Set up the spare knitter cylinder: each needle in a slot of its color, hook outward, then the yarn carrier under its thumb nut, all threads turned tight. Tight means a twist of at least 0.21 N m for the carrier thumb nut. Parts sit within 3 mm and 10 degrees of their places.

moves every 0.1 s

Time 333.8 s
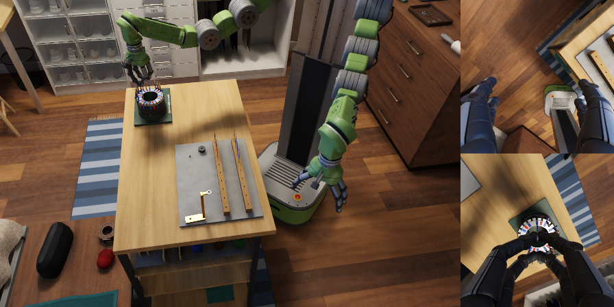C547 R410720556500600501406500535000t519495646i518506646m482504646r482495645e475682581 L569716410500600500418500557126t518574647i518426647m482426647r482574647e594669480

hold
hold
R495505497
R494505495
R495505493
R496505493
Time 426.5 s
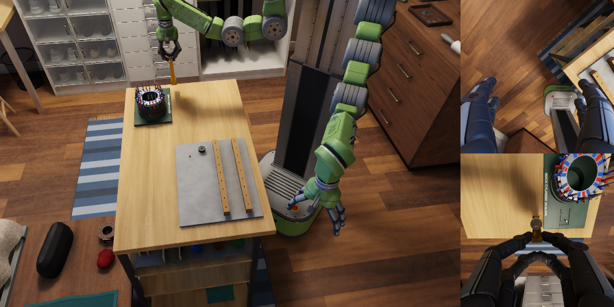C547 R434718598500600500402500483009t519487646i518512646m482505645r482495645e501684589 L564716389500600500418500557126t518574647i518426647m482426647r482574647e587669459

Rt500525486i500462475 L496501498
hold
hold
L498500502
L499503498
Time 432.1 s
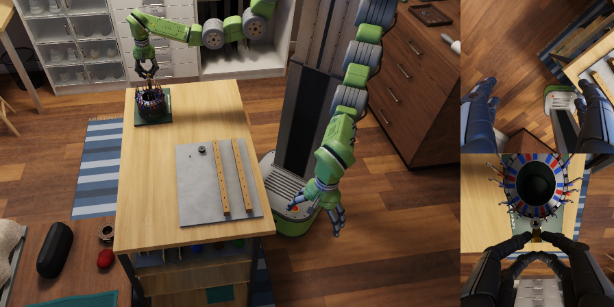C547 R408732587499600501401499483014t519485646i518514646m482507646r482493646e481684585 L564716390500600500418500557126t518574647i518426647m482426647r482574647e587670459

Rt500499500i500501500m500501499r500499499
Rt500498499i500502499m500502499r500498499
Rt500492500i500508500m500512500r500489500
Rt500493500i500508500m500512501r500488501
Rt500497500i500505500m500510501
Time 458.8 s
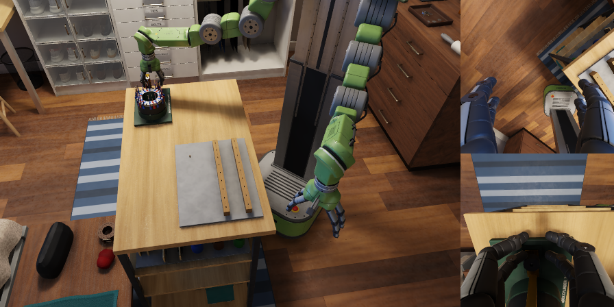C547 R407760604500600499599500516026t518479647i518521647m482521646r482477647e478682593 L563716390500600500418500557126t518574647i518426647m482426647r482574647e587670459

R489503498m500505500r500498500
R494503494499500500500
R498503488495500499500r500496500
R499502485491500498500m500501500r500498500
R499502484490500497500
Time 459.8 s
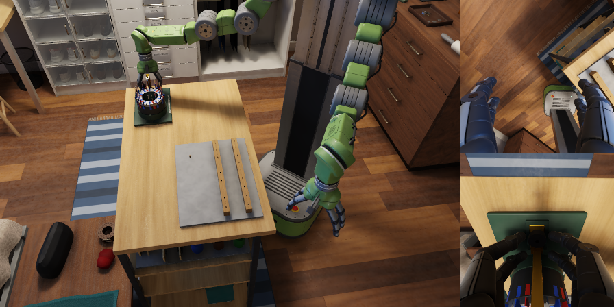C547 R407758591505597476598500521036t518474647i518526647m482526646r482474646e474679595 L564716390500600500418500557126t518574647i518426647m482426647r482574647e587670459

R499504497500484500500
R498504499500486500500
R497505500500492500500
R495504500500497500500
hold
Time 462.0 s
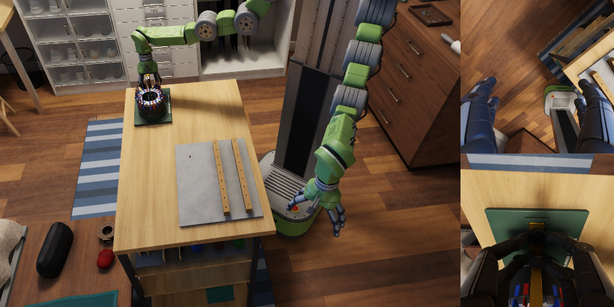C547 R407759590504597476598500518021t517481645i518519645m482493632r482488645e475681594 L564716390500600500418500557126t518574647i518426647m482426647r482574647e587670459

R494502500500517500500t501525488i500465481m500497502
R494502500500517499500
R495502501500515499500
R496502500500509500500
hold
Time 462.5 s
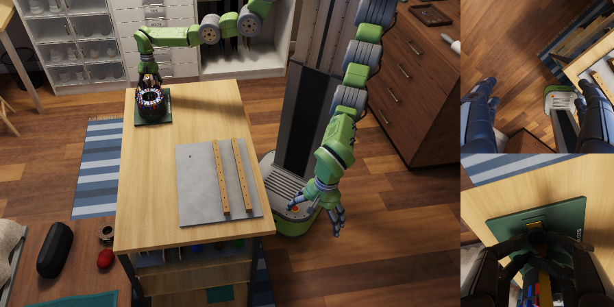C547 R407759590499597475600500494021t516481646i518518645m482493632r482488645e478684594 L563716390500600500418500557126t518574647i518426647m482426647r482574647e587670459

R496503500
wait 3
Rt502525487i499465481
R495502501i498465481
Ri498465481
Ri498465481
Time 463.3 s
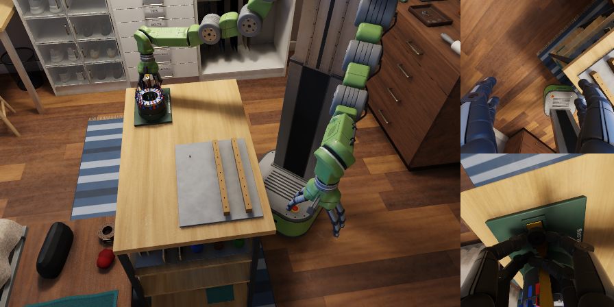C547 R406759590499597475600500494021t516481646i518518645m482493632r482488645e478683594 L564716390500600500418500557126t518574647i518426647m482426647r482574647e587670459

Ri498465481
Ri498465481
Rt502523489i498468484r500526484
Rt501511496i499484494m500499501r500513494
Rt500499500i500500501m500499500r500500501
Rt500499500i500501500m500501500r500499500
Rt500498500i500501500m500502501r500499500
Rt500498500i500500499m500503501r500499499
Rt500496500i500502500m500509505r500495500
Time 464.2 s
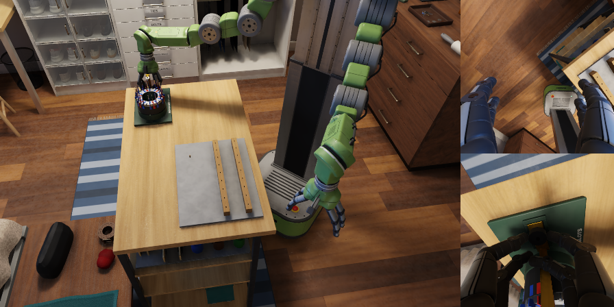C547 R406758590498597475600500493028t516479646i518522646m482494632r482485646e478683594 L563716390500600500418500557126t518574647i518426647m482426647r482574647e587670459

Rt500497500i500503499
Rt500499500r500496500
Rt501501500i500501500m500509504r500495500
Rt501500500m500515507r500495500
Ri500500501m500517508
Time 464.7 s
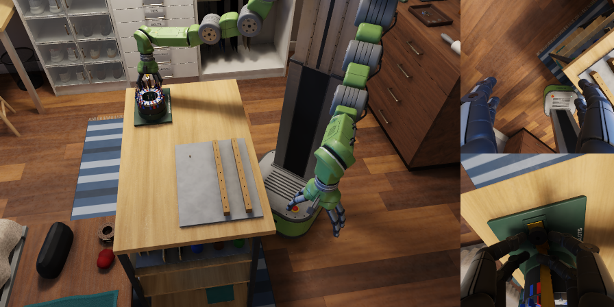C547 R406758590498597475600500493032t517477646i518525646m482505638r482479646e478683594 L564716390500600500418500557126t518574647i518426647m482426647r482574647e587670459

Rt501499501m500515507
Rm500510504r500498501
Rm500508502
Rm500506501
hold
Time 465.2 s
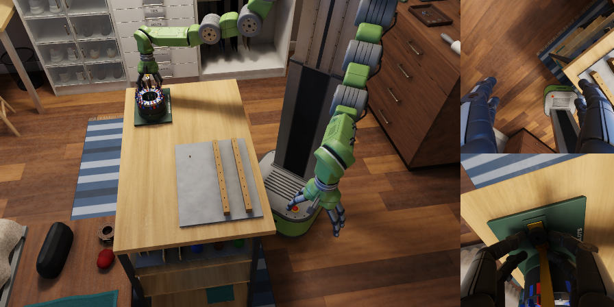C547 R406758590498597475600500493033t518476647i518525646m482524646r482475647e478683594 L564716390500600500418500557126t518574647i518426647m482426647r482574647e587670459

Rm500501501
R496504500
Rm500499500
Rt500499500
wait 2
R498504500500494500500
R498504500500487500500
R498504500500483500500
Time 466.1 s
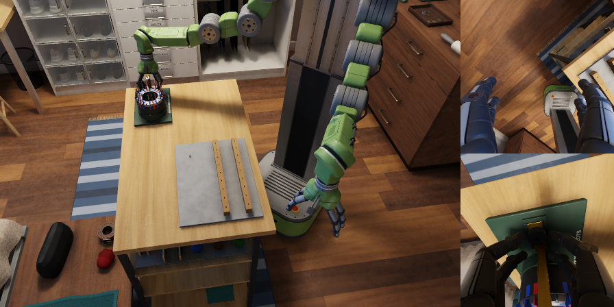C547 R407758590500597475600500502034t518475647i518525646m482525646r482475647e477683594 L564716390500600500418500557126t518574647i518426647m482426647r482574647e587670459

R497504500500482500500
R497505501500483499500
R497504501500483500500
R498504500500483500500
R498504500501484500500
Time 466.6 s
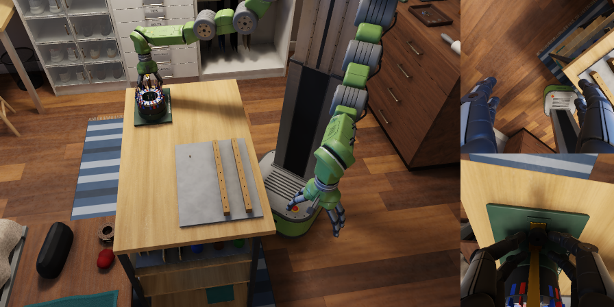C547 R408759590508597476594500533034t518475647i518525646m482525646r482475647e472679594 L563716390500600500418500557126t518574647i518426647m482426647r482574647e587670459

R496504501501490500500
hold
hold
Rt500504500i500498500m500498500r500504500
Rt500509500i500492500m500492500r500509500
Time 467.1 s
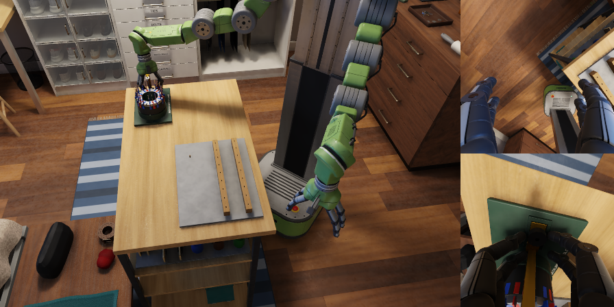C547 R408759591510597478591500541033t518476647i518524646m482524646r482475647e471678594 L564716390500600500418500557126t518574647i518426647m482426647r482574647e587670459

Rt500513500i500489500m500488500r500513500
Rt500503499i500495500m500489500r500501499
Rt500510495i500485494m500489495r500513494
Rt500520490i500469485m500478488r500527486
R496504499500501499500t500528485i500461477m500471480r500537479
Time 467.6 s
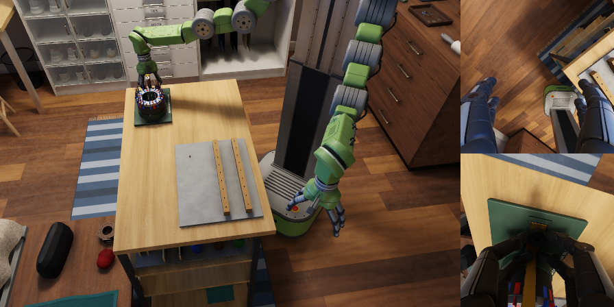C547 R408759591510597478591500541024t518481647i518521647m482509644r482486645e471678594 L563716390500600500418500557126t518574647i518426647m482426647r482574647e587670459

R495503499500507499500t500525488i500465482m500482489r500522488
R495503498499513500500t500528486i500462480m500479488r500523487
R495503498499516500500t500529486i500461479m500478487r500524486
R495502499500517500500
R494502499500518500500
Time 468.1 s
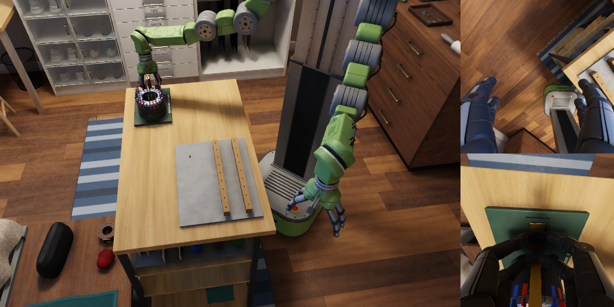C547 R407759590505597476598500521022t517482646i518519646m482505641r482495641e474681594 L564716390500600500418500557126t518574647i518426647m482426647r482574647e587670459

R494502499500518500500
R495502500500518500500
R495502500500517500500
R495503500500511500500
hold
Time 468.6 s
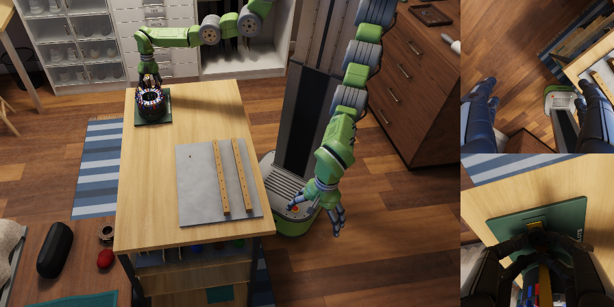C547 R406759590498597475600500494021t516482647i518519646m482505641r482495641e478684594 L564716390500600500418500557126t518574647i518426647m482426647r482574647e587670459

hold
hold
hold
Rt503529485i499462479
R496502501i499462479
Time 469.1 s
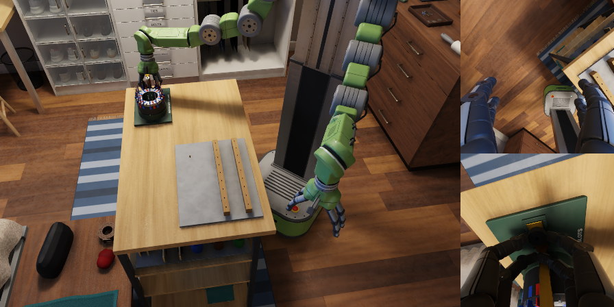C547 R406759590498597475600500494021t517482647i518519646m482505641r482495641e478684594 L564716390500600500418500557126t518574647i518426647m482426647r482574647e587670459

Ri498462479
Ri498462479
Ri498462479
Ri498462479
Ri498462479
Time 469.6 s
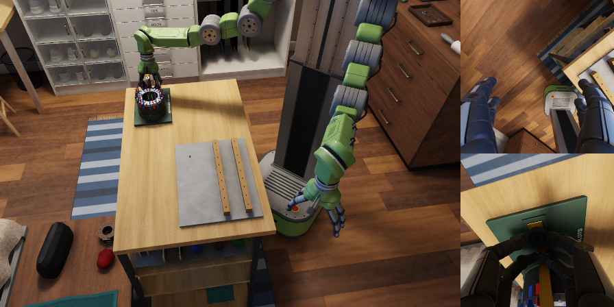C547 R406759590498597475600500494021t517482647i518519646m482505641r482495641e478684594 L564716390500600500418500557126t518574647i518426647m482426647r482574647e587670459

Rt501523490i498470486m500483491r500518490
Rt500508497i499489497m500494497r500507497
Rt500499500i500500501m500501500r500499500
Rt500499500i500501500
Rt501498500i500501500m500501500r500499500
R496504500500501499500t500498500i500501499m500501500r500498500
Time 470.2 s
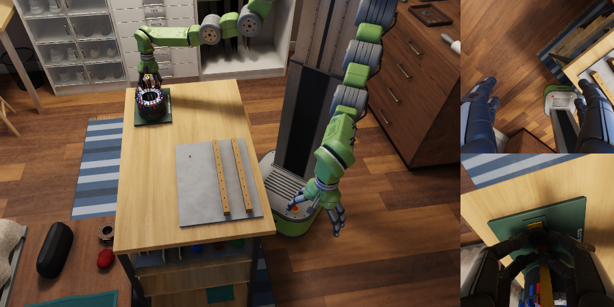C547 R406758590498597475600500493027t517479647i518522647m482508642r482493642e478684594 L563716390500600500418500557126t518574647i518426647m482426647r482574647e587670459

Rt501495499i500505499m500508501r500492501
Ri500506500m500512503r500487503
Rm500513504r500487504
R497504500i500501500m500510503r500490503
Ri500498500m500508502r500494501
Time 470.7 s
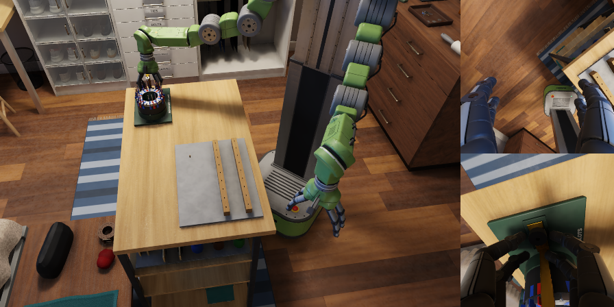C547 R406758590498597475600500493037t518475646i518527647m482521646r482478646e478684594 L563716390500600500418500557126t518574647i518426647m482426647r482574647e587670459

Rm500507502
Rm500504501r500498500
Rm500501500
hold
R496502500m500499500
R496495501
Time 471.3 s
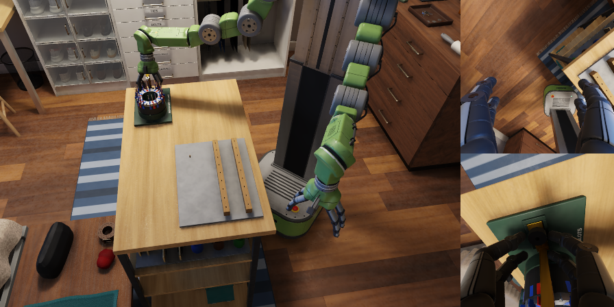C547 R406758590498597475600500493035t518475646i518525646m482525647r482476646e478684594 L564716390500600500418500557126t518574647i518426647m482426647r482574647e587670459

R496484502501499500500t500497500i500504500m500503500r500495500
R495469510503495500500t500491501i500509500m500509500r500490501
R493457519506491500500t500488501i500512500m500512500r500487501
R490450527508487500500m500510500
R490450531509485500500r500495500
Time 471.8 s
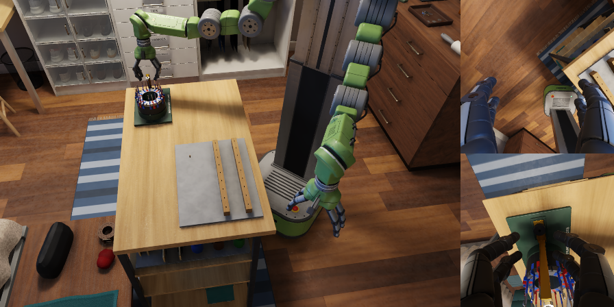C547 R405740598500598482600501504056t518463647i518536647m482536647r482464647e477677595 L564716390500600500418500557126t518574647i518426647m482426647r482574647e587670459

R490455530508488500500
R491463526505493499500
R492476518502496499500
R493486511
R495495505
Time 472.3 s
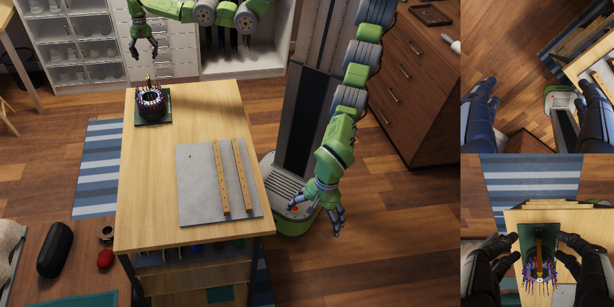C547 R403722609502599490599500517059t518462647i518537646m482538647r482462647e473666599 L564716390500600500418500557126t518574647i518426647m482426647r482574647e587670459

hold
R496503501
hold
hold
hold
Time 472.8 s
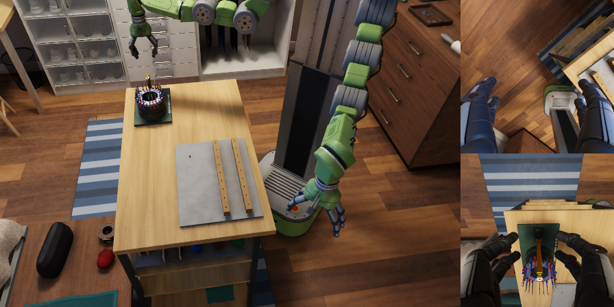C547 R403721610502599490599500517060t518462647i518537646m482538647r482462647e473665599 L564716390500600500418500557126t518574647i518426647m482426647r482574647e587670459

hold
hold
hold
hold
hold
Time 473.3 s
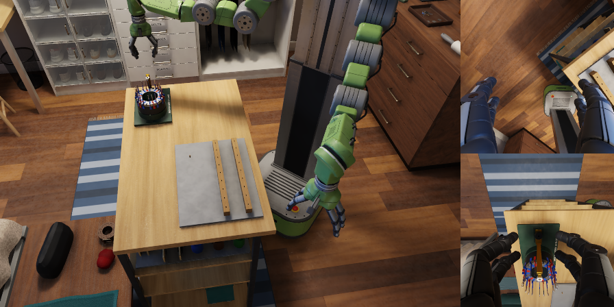C547 R403721610502599490599500517060t518462647i518537646m482538647r482462647e473665599 L564716390500600500418500557126t518574647i518426647m482426647r482574647e587670459

done
